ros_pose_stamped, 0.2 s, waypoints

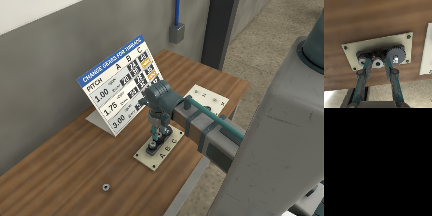R 167 530 83, 0 0 -100, 99 -13 0, 33. Camera -281 200 833, 56 39 -73, 58 -82 1
pose: {position: {x: 0.1668, y: 0.5302, z: 0.0827}, orientation: {x: -0.752, y: -0.659, z: -0.001, w: 0.001}}
gripper: {position: 0.0328}

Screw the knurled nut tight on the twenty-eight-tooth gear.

pose: {position: {x: 0.1667, y: 0.5302, z: 0.0832}, orientation: {x: -0.477, y: -0.879, z: -0.001, w: 0.001}}
